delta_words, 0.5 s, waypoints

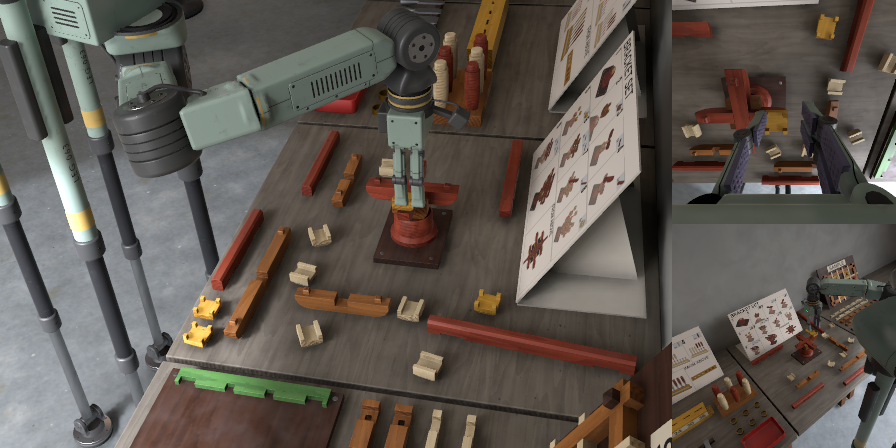R 55 774 1086, 0 100 0, -28 0 -96, 44. Base. Camera 939, -5 61 79, 100 8 0

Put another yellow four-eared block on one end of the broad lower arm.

R right 68 down 43 near 76 cw 4
